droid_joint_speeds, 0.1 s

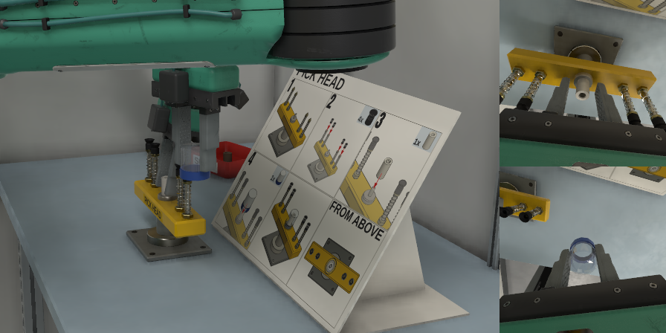R joints 95 31 -92 128 93 -88 -113, 405 -71 187, 1 0 -100, 49 -87 0, 35. L joints 72 39 -83 123 88 -94 89, 407 119 97, -21 -2 -98, 10 -99 0, 38. Torso joints 659. Base. Camera 173 -1055 460, 28 92 -27, 96 -29 2

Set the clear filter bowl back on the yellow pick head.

[0.00, 0.00, 0.00, 0.00, 0.00, 0.00, 0.00, 0.77, 0.22, 0.01, 0.20, 0.03, 0.33, -0.19, 0.04, 0.66, -0.001, 0.000, 0.000, 0.00]
